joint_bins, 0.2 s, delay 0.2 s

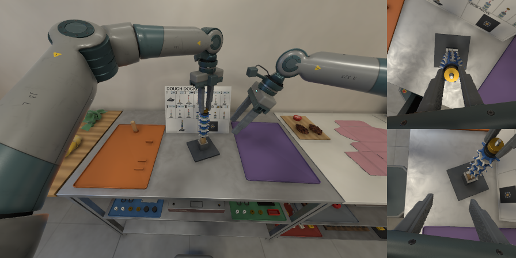R joints 111 49 -98 110 -65 69 -24, 571 -158 258, 6 42 -91, 99 -12 0, 74. L joints 113 5 -103 70 -65 88 97, 660 -38 276, 1 0 -100, 57 -82 0, 29. Torso joints 704. Base. Head 1 40. Camera 142 0 589, 77 2 -64, 2 -100 0

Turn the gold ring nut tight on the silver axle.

128 128 128 128 128 128 128 147 123 128 137 128 120 134 46 42 128 128 128 128 128 128
